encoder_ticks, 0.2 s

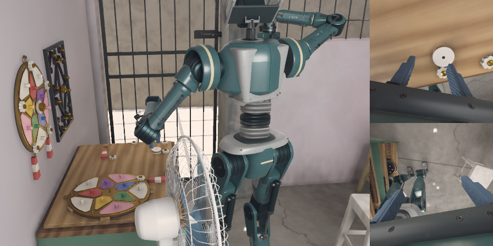R joints -2 113 32 128 -54 97 -132, 285 -304 455, 0 0 -100, 0 -100 0, 110. L joints 4 42 -19 113 -139 98 69, 353 300 74, 0 1 -100, 64 -77 -1, 60. Torso joints 491. Base. Camera -1118 867 753, 84 -42 -34, -45 -89 -1
2020,3328,2417,3506,1433,3153,541,110,2094,2529,1830,3329,467,3168,2833,60,491,0,0,2048

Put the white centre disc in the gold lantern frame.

2020,3328,2417,3506,1434,3153,542,110,2141,2493,1793,3277,449,3158,2821,60,491,0,0,2048
